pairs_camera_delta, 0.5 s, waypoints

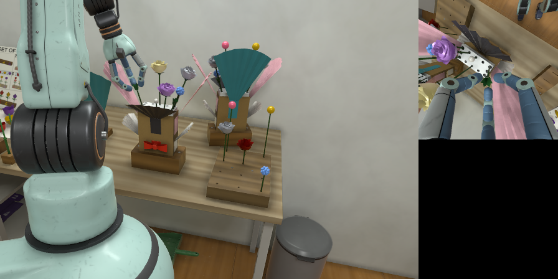R -233 -172 950, 27 82 50, -94 13 30, 25, tips 0 -21 147, 17 10 146, -18 10 147. Base. Camera 570, 7 -88 -47

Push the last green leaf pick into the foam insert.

position x=-2 y=-10 z=-5 rotation rx=-0.1 ry=+0.0 rz=+0.0 index index_x=+0 index_y=+0 index_z=+0 middle middle_x=+0 middle_y=+0 middle_z=+0
